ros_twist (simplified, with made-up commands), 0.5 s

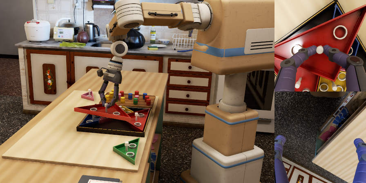R 400 -89 1172, 0 0 -100, 0 100 0, 126, tips 0 -74 146, 0 74 147. L 112 601 950, -10 28 -95, 93 38 1, 7, tips 0 12 145, 0 -12 146. Base. Camera -1087 1093 1430, 84 -45 -31, -46 -89 3

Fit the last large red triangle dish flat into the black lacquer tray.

right_twist: {linear: {x: 0.001, y: 0.000, z: -0.001}, angular: {x: 0.00, y: 0.00, z: 0.00}}
right_gripper: {position: 0.126}
right_thumb: {thumb_x: 0.000, thumb_y: 0.000, thumb_z: 0.000}
right_index: {index_x: 0.000, index_y: 0.000, index_z: 0.000}
left_twist: {linear: {x: -0.065, y: -0.026, z: -0.046}, angular: {x: -0.01, y: -0.01, z: 0.36}}
left_gripper: {position: 0.000}
left_thumb: {thumb_x: 0.000, thumb_y: 0.000, thumb_z: 0.000}
left_index: {index_x: 0.000, index_y: 0.000, index_z: 0.000}
cmd_vel: {linear: {x: 0.000, y: 0.000}, angular: {z: 0.000}}
